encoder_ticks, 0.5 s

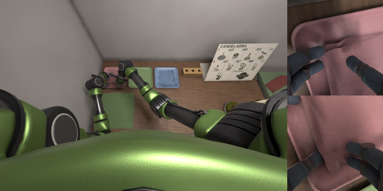R joints -38 27 68 33 -95 47, 521 205 38, 32 30 -90, 93 -29 24, 30, tips 0 -24 145, 12 23 146, -12 23 146. L joints 16 -9 110 27 -51 137, 522 304 40, 29 6 -95, 92 -29 26, 30, tips 0 24 145, 12 -23 146, -12 -23 147. Torso joints 601. Base. Head 0 69. Camera 89 2 820, 36 0 -93, 0 -100 0
1617,2354,2819,2424,967,2586,30,0,-24,145,12,23,146,-12,23,146,2229,1947,3300,2357,1463,3607,30,0,24,145,12,-23,146,-12,-23,147,601,0,0,2048,2047,2830

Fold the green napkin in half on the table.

1610,2340,2847,2425,959,2600,27,0,-24,145,12,23,146,-12,23,147,2236,1933,3317,2362,1457,3602,30,0,24,145,12,-23,146,-12,-23,147,601,0,0,2048,2047,2830
